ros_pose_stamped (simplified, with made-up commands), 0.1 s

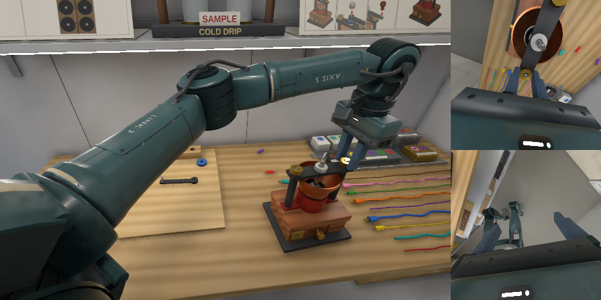R 290 -299 1080, 0 0 -100, 0 -100 0, 110. L 563 41 962, 3 0 -100, 59 81 2, 24. Base. Head 35 35. Camera 101 50 1255, 67 46 -58, 57 -82 0
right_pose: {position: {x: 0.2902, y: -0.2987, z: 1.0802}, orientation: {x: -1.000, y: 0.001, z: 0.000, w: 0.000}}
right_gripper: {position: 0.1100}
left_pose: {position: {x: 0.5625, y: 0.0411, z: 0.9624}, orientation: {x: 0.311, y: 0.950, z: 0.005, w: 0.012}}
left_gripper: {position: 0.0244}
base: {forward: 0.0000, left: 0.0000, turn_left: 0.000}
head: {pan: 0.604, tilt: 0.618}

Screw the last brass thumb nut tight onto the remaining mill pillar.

right_pose: {position: {x: 0.2904, y: -0.2985, z: 1.0802}, orientation: {x: -1.000, y: 0.001, z: 0.000, w: 0.000}}
left_pose: {position: {x: 0.5628, y: 0.0424, z: 0.9624}, orientation: {x: 0.201, y: 0.979, z: 0.007, w: 0.011}}
left_gripper: {position: 0.0398}
head: {pan: 0.603, tilt: 0.618}
